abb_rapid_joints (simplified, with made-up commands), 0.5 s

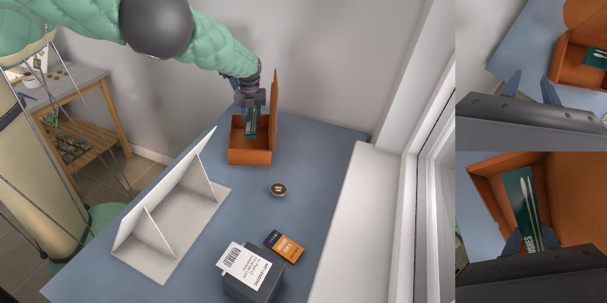R joints 76 15 -113 79 75 -60 -9, 799 38 133, 7 -1 -100, 98 -16 7, 41. L joints 24 39 -41 102 34 -77 32, 756 263 161, 34 -5 -94, -14 -99 0, 41. Torso joints 926. Base. Camera 695 -821 700, 1 77 -64, 100 -4 -4
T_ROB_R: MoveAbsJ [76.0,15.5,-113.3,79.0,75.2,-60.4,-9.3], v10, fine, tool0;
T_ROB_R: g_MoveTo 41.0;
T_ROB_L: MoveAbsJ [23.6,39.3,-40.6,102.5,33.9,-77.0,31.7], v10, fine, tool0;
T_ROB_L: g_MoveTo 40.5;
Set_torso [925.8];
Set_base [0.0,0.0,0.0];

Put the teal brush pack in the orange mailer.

T_ROB_R: MoveAbsJ [75.0,14.1,-113.5,76.3,74.7,-59.2,-11.7], v40, fine, tool0;
T_ROB_R: g_MoveTo 32.4;
T_ROB_L: MoveAbsJ [23.6,39.3,-40.6,102.6,33.9,-77.1,31.7], v10, fine, tool0;
